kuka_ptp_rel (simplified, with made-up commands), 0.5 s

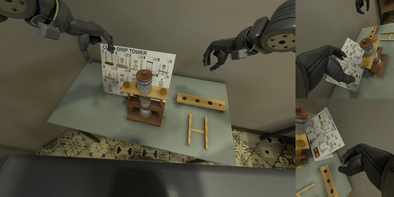R joints 132 67 -121 130 83 -57 42, 447 -195 382, 0 0 -100, 91 42 0, 14, tips 13 26 104, 20 53 105, 5 52 105, -9 34 55, -18 33 50. L joints 125 66 -103 128 101 -62 21, 421 165 434, -1 -1 -100, -73 68 0, 59, tips 12 -3 105, 20 -75 106, 5 -75 105, -9 -34 55, -18 -33 49. Torso joints 764. Base. Head 3 59. Camera 121 4 679, 52 3 -85, 5 -100 0

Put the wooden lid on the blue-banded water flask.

R: PTP_REL {A1 0.00, A2 -0.05, A3 0.01, A4 0.00, A5 -0.01, A6 -0.01, A7 0.06}
R: GRIP(13.3)
L: PTP_REL {A1 -0.39, A2 2.48, A3 0.41, A4 -0.46, A5 0.46, A6 -1.13, A7 -2.44}
L: GRIP(59.2)
L: SET_little({little_x 0.1, little_y 1.1, little_z 1.2})
